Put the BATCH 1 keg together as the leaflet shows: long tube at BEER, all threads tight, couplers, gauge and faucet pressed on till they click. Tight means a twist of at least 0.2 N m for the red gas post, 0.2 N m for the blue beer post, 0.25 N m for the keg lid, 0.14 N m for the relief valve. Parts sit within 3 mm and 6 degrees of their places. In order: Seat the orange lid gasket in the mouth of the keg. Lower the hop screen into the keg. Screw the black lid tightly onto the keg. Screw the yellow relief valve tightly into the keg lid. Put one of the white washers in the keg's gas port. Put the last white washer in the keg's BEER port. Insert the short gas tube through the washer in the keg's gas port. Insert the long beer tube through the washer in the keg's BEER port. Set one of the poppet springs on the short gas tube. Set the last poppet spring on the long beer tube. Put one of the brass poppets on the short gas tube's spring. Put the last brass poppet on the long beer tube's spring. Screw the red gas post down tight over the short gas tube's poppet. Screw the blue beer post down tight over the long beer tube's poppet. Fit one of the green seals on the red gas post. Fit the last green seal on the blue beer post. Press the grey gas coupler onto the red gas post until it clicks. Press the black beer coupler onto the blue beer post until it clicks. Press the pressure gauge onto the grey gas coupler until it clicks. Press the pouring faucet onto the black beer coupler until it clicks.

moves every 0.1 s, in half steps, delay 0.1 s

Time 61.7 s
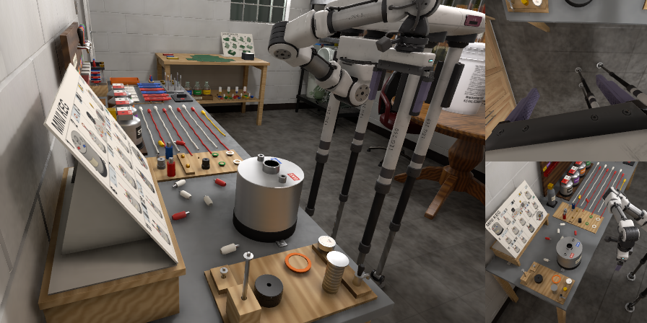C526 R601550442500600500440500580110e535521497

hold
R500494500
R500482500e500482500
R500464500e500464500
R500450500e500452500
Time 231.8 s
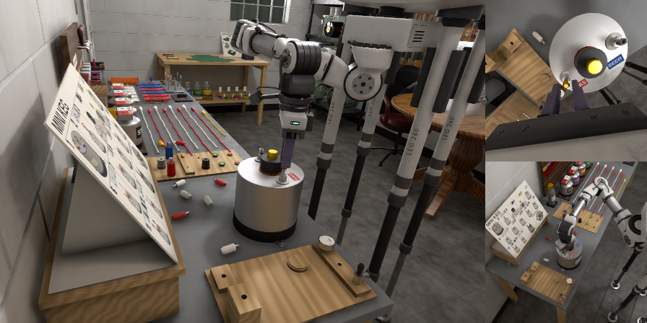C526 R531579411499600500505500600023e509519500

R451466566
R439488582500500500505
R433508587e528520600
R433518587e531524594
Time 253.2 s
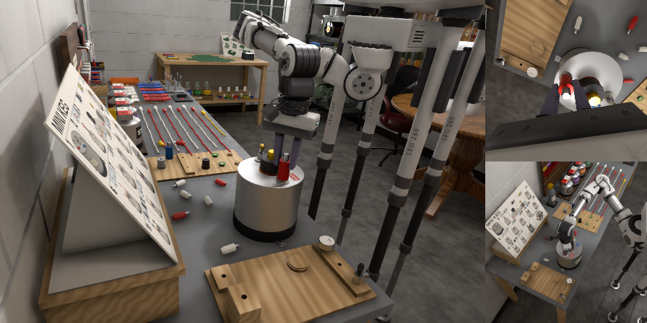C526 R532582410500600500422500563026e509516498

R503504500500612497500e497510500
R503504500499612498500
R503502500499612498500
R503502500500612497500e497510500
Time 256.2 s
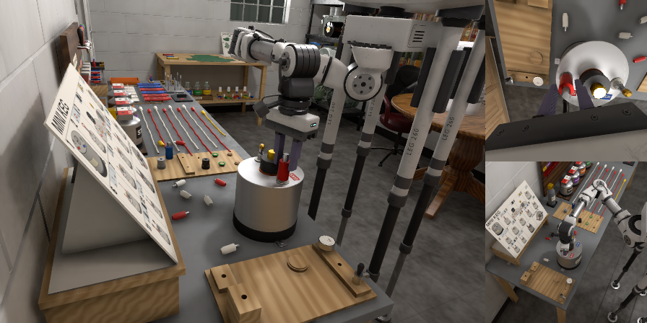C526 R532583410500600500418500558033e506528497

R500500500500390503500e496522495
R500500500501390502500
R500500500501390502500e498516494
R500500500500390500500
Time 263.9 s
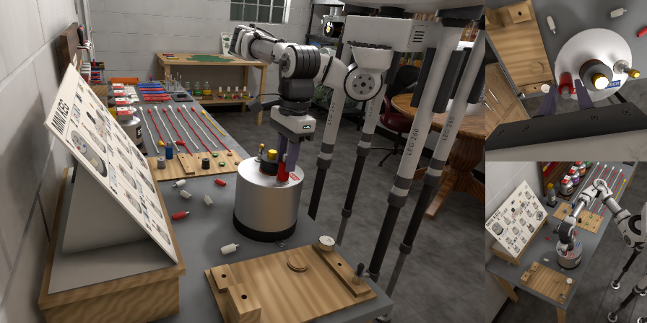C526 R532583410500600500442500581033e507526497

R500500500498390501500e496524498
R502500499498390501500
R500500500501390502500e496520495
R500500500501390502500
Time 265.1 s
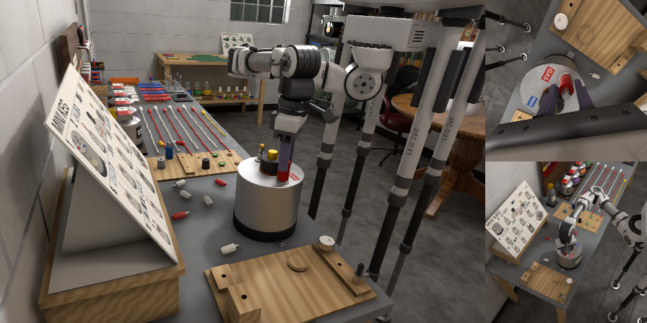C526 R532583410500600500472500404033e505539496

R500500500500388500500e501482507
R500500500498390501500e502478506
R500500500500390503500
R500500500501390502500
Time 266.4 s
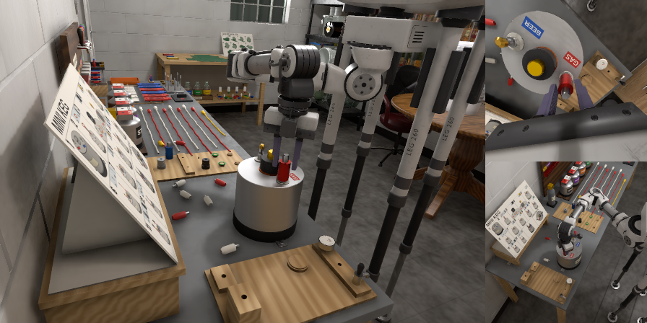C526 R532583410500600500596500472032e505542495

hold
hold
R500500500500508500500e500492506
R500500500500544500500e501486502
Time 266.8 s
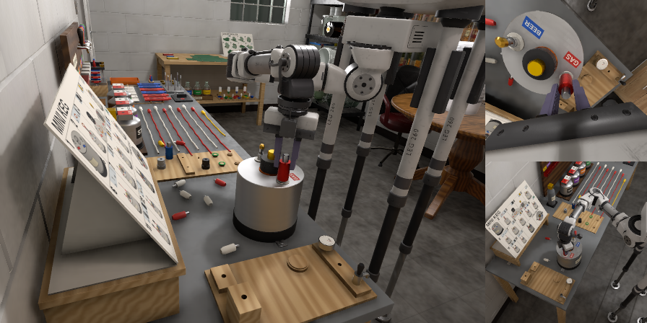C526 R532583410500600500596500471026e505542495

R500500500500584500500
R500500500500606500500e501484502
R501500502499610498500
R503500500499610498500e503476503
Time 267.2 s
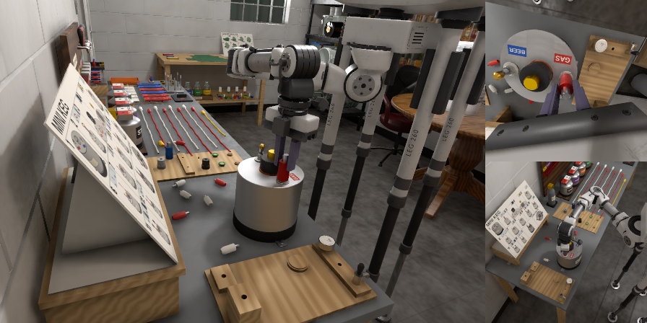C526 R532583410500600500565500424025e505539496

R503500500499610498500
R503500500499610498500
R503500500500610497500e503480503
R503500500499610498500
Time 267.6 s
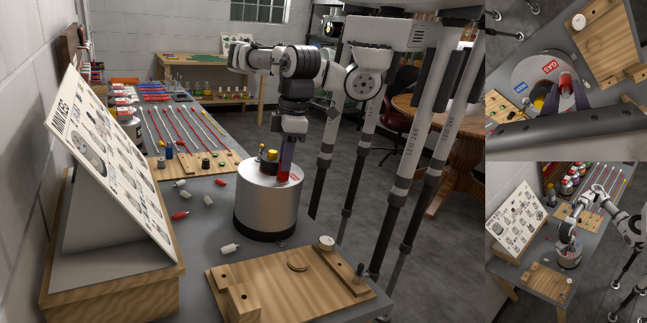C526 R532583410499600500484500401026e505534496

R503500500499610498500
R502500499499610498500e503482503
R502502499499610498500e504474505
R502502499499612498500
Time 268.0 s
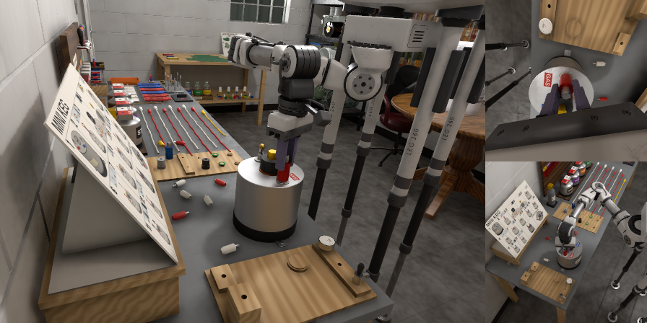C526 R532583411499600500419500441026e506529497

R502502499499612498500e505474503
R502502499499610498500
R502502499499610498500e507472505
R502502499499610498500
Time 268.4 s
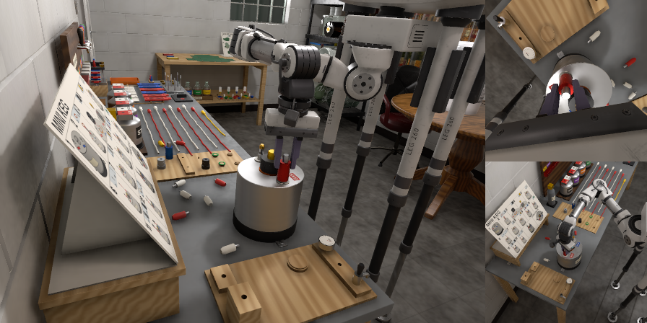C526 R532583411499600500401499515026e507524497

R502502499499610498500e508470501
R502502499499610498500
R502502499499610498500e508472501
R502502499499610498500
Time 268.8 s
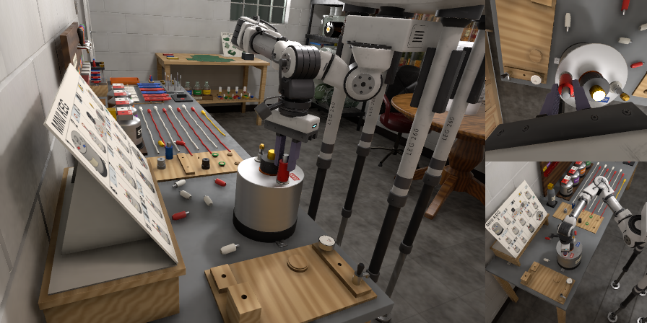C526 R532583410499600500433499574026e508519497

R500502500499612498500
R500502500499612498500e501500504
R500502500499610498500
R500502500499610498500
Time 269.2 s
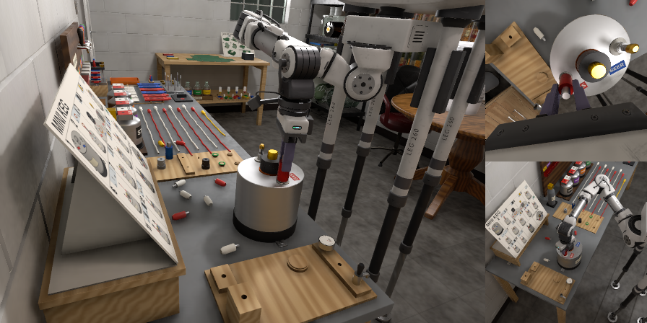C526 R532583410500600501514499599026e510515497

R500502500499610498500e497508503
R500502500499610498500
R500502500500604500500
R501502502500568500500
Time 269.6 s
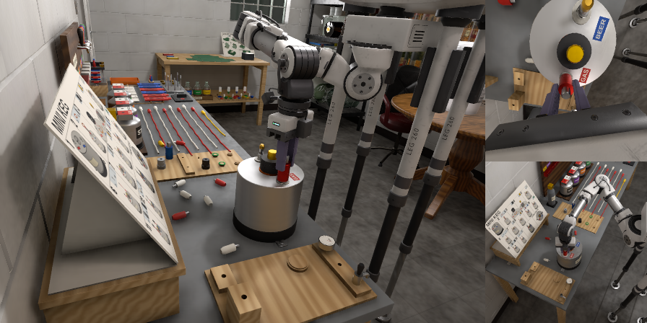C526 R532583410500600500573500568026e509515498

R501502502500528500500
hold
hold
R501502502500498500510
R501502502500498500508
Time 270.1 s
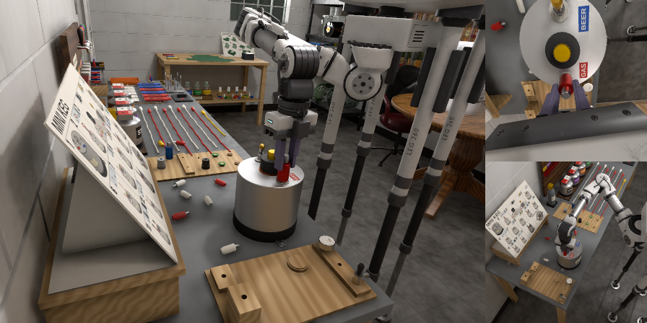C526 R532583410500600500586500551026e510513498

hold
hold
R500500500500492500500
R499500498500454500500
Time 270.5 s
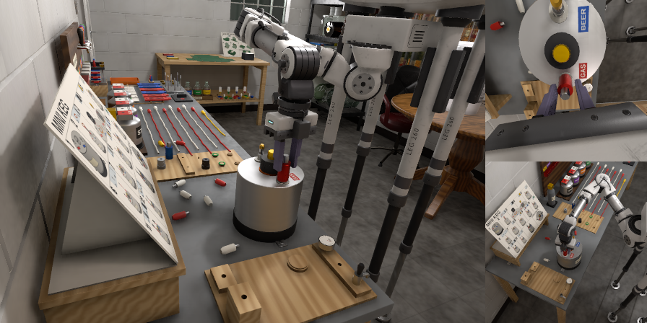C526 R532584410500600500585500552034e510514498

R499500498500412500500e492526499
R500500500498388501500
R500498500498384501500
R500498500500384500500e490534501
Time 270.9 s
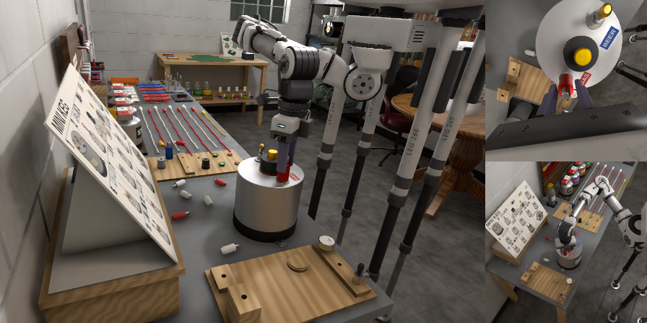C526 R532584410500600500540500591034e509518498

R500500500501384502500
R500500500501384502500e493524498
R500500500500384500500
R499500498500384500500e495526497
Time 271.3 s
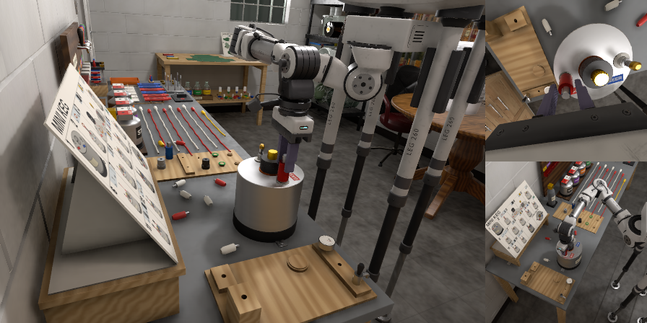C526 R532583410500600500452500588034e507526497

R500502500500384500500
R500500500498382501500e496524498
R500500500498382501500
R500500500500384503500e498518494
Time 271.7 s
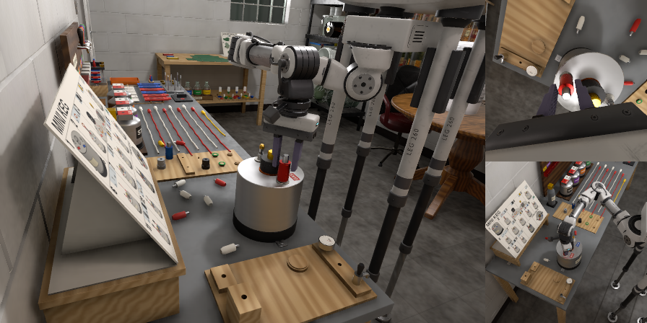C526 R532583410500600500406500533034e506531497

R500500500501384502500
R500500500501384502500e498518494
R500500500500384500500
R500500500500384500500e499516496
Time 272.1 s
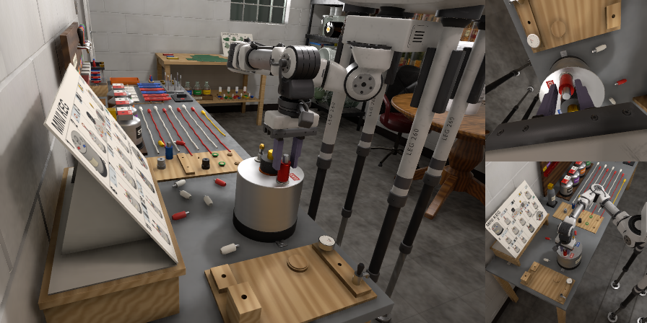C526 R532584410500600500411500454034e505535496

R500500500500384500500
R500500500500384503500e499516496
R500500500498384501500
R500500500498384501500e501494502
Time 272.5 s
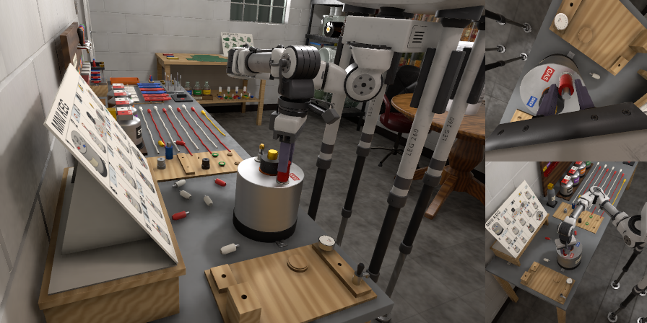C526 R532583410500600500483500401034e505540496

R500500500500384500500e503474503
R500500500501384502500
R500500500501382502500e499510496
R499500498498382501500
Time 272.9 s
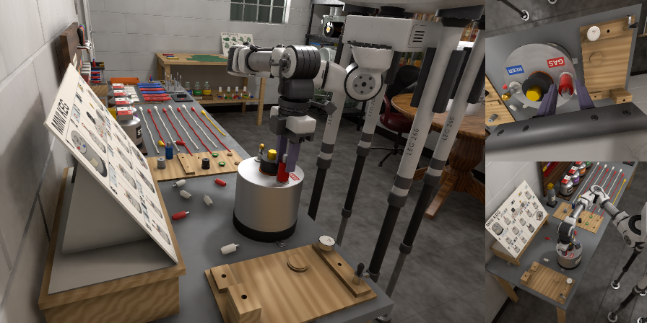C526 R532584410500600500561500421034e505539496

R499500498498392501500e500512497
R500500500500430500500
hold
R500500500500494500500
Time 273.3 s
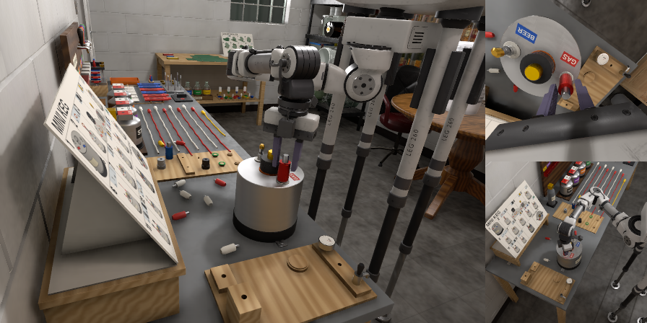C526 R532583410500600500592500461034e505541495

R500500500500500500482
hold
hold
hold
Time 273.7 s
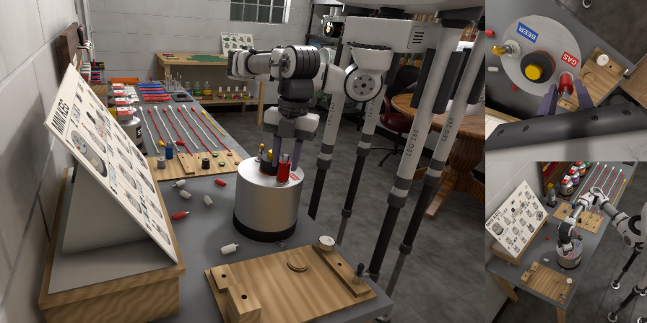C526 R532583410500600500592500461034e505541495

hold
hold
R500500500500508500500
R500500500500544500500
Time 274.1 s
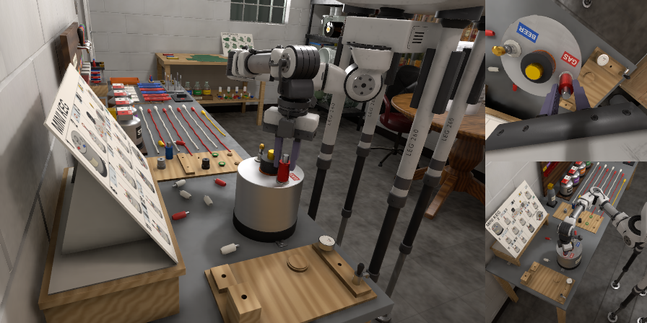C526 R532583410500600500592500461026e505541495

R500500500500586500500
R500500500500610500500e501482502
R502500499499616498500
R502502499499618498500e503476503
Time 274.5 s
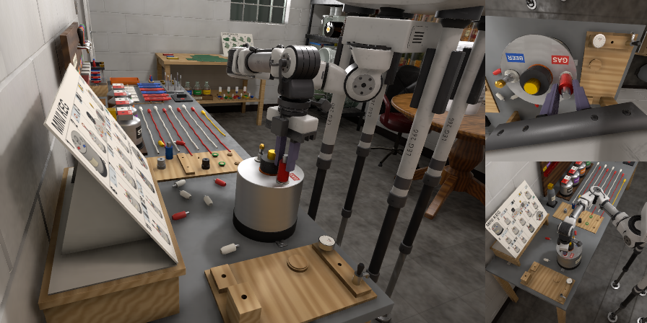C526 R532583410500600500554500416026e505539496

R502502499499616498500
R502502499499616498500e502478506
R502502499499616498500
R502502499499616498500e502480506
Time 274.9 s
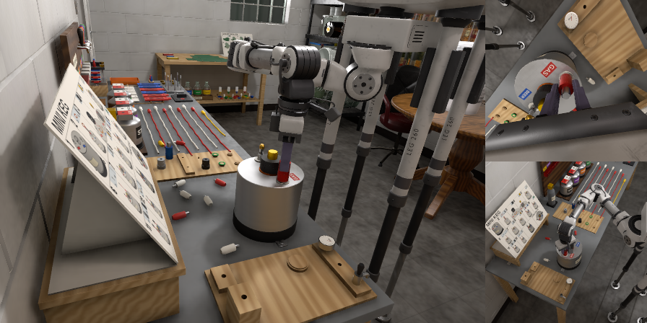C526 R532583411499600500465500406026e505533496

R502502499499616498500
R502502499499616498500e504476505
R502502499499616498500
R502502499499616498500e505474506
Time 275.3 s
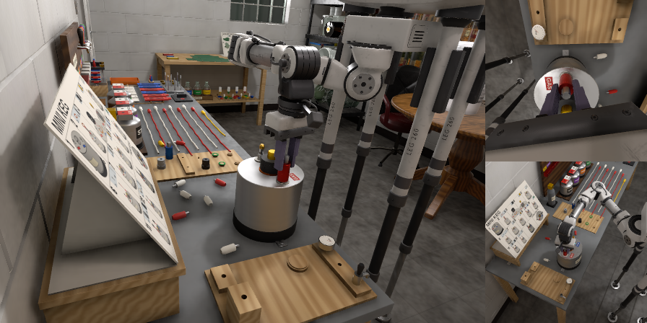C526 R532583411500600501408500461026e506529497

R502502499499616498500
R502502499499618498500e507472505
R502502499499618498500
R502502499499616498500e508468501
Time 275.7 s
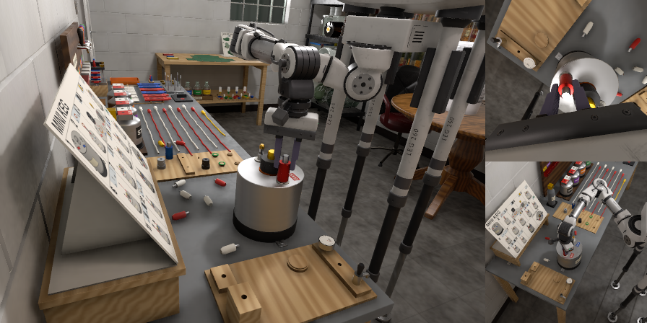C526 R532583410500600500409500542026e507523497

R502502499499616498500
R502502499499616498500e510468502
R500502500499616498500
R500502500499616498500e504490502
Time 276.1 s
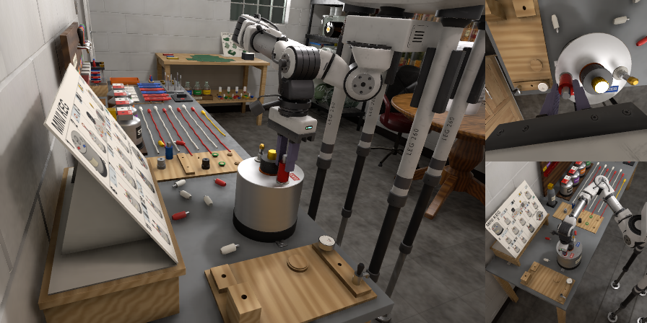C526 R532583410500600500468500595026e509516498

R500502500499616498500e498504501
R500502500499616498500
R500502500499616498500
R501504502499616498500e514466501
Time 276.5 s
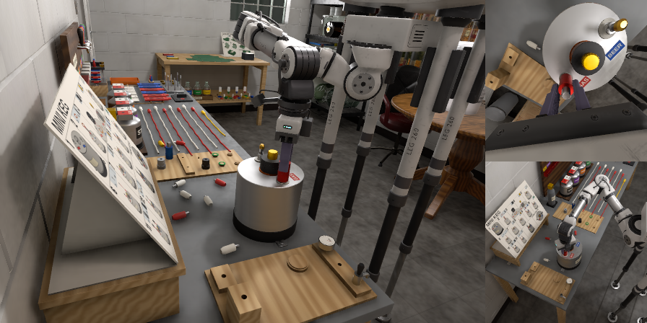C526 R532583410500600500547500588026e510514497

R501504502499610498500
R501504502500572500500
hold
R501502502500504500500
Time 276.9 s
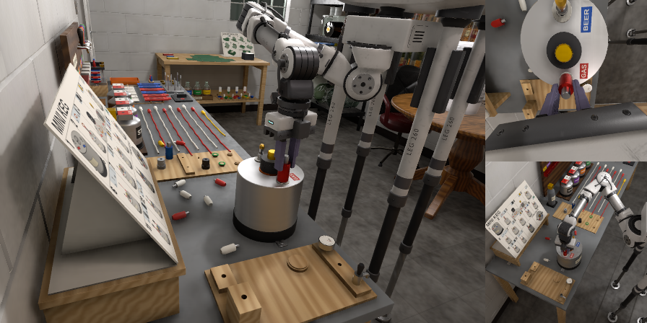C526 R532583410500600500585500553026e512510497

hold
R501502502500500500510
R501502502500500500508
hold
R501502502500498500500
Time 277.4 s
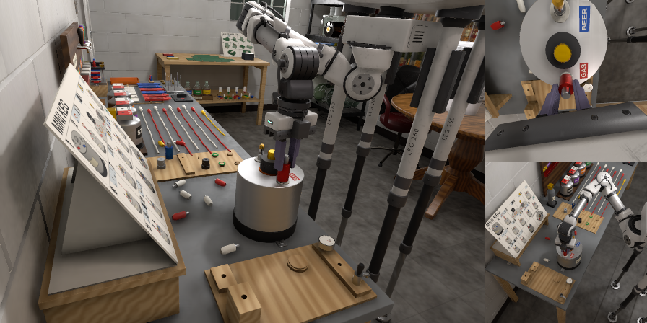C526 R532584410500600500585500552031e512509498

R500500500500490500500
R500500500500456500500
R499500498500418500500e490526501
R499500498500394500500
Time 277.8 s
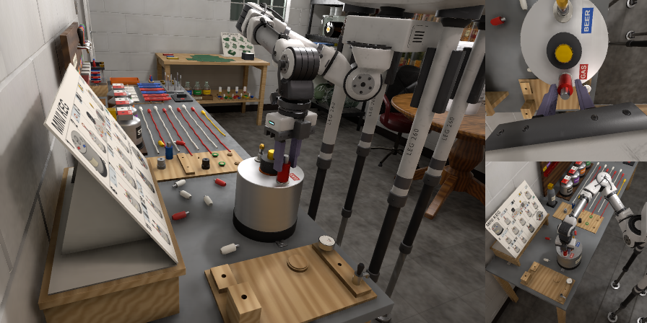C526 R532584410500600500578500562034e511511498

R500500500498390501500e490532501
R500500500498390501500
R498500501500390500500e490532498
R500500500500390500500
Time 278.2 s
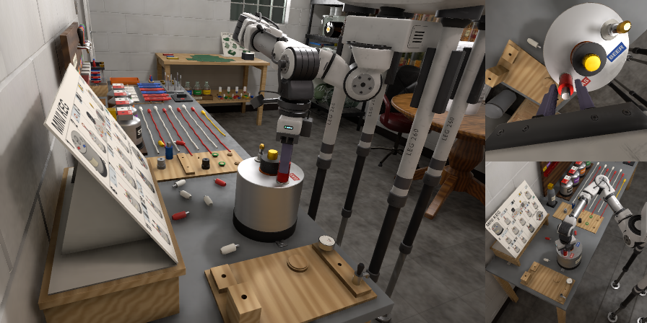C526 R532584410500600500515500599034e509518498

R500500500500390503500e493526498
R500500500500390503500
R500500500501390502500e493526495
R500500500500390500500
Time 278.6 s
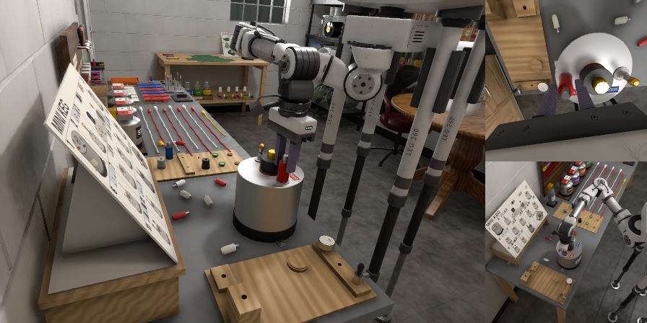C526 R532584410500600500433500575034e507526498

R502500499500390500500e496520495
R500500500500390500500
R500500500501390502500
R500500500501390502500e496520495
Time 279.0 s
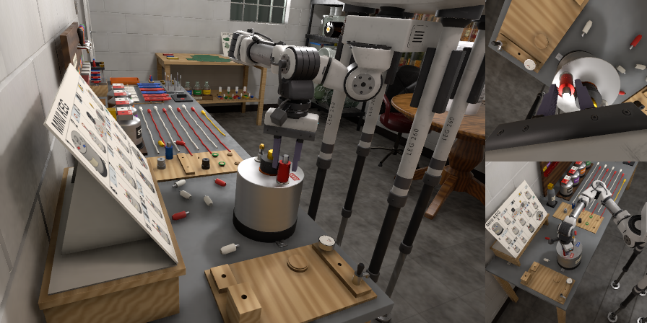C526 R532584410500600500400500507034e506531497

R500500500498388501500
R500500500498390501500e497522500
R500500500500390500500
R499500498501390502500e498516494
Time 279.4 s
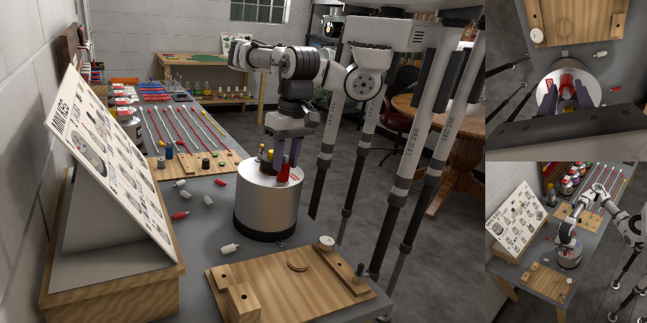C526 R532584411500600500419500442034e505534497

R499500498501390502500
R500500500498390501500e500512497
R500500500500390500500
R500500500498390501500
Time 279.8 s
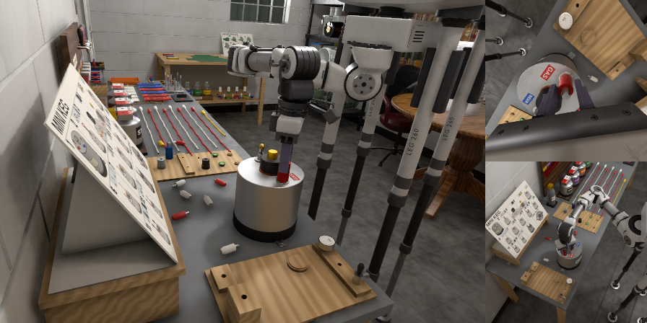C526 R532584410500600500483500402034e505538496

R500500500498390501500e500516494
R500500500501390502500e500488503
R500500500501390502500e501474504
R500500500501390502500
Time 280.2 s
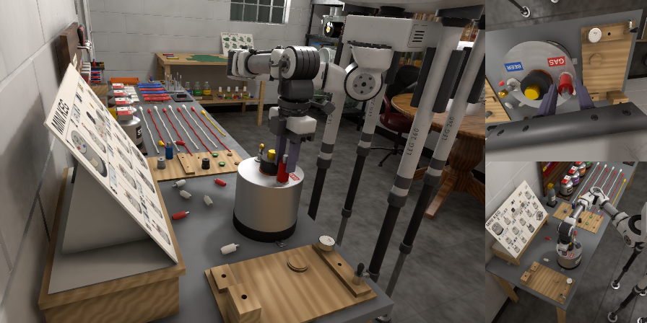C526 R532584410500600500557500418034e505540496

R500500500500390500500e498510501
R500500500500390500500
R500500500498396501500e500510500
R500500500498432501500
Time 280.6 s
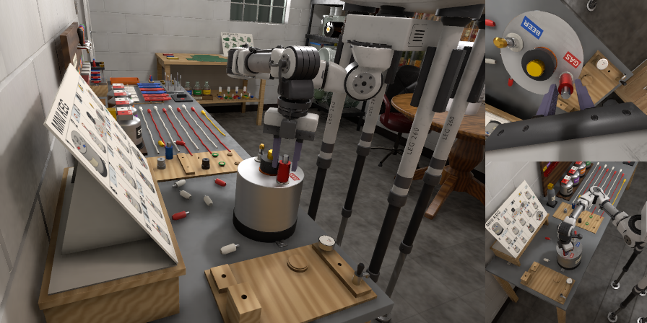C526 R532584410500600500598500481034e505540496

R500500500500472500500
hold
R500500500500500500482
R500500500
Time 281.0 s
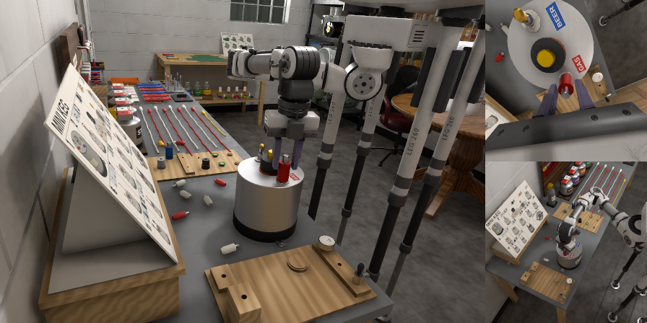C526 R532584410500600500599500512034e505541496

hold
hold
hold
hold
R500500500500508500500
